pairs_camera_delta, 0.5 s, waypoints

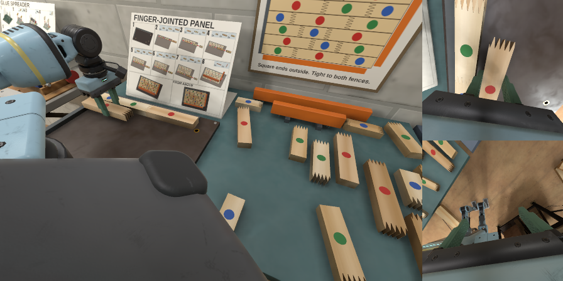R 308 233 -120, 0 72 69, 54 58 -61, 110. L -337 -109 620, -1 72 70, -40 63 -66, 39. Base. Head 57 44. Camera 1243, 0 -72 -69

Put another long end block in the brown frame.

R: position x=+0 y=+0 z=+0 | L: position x=+0 y=+4 z=+5 rotation rx=+0.3 ry=-0.3 rz=+0.2 grip=-7 | base forward=+0 left=+0 turn_left=+0.0
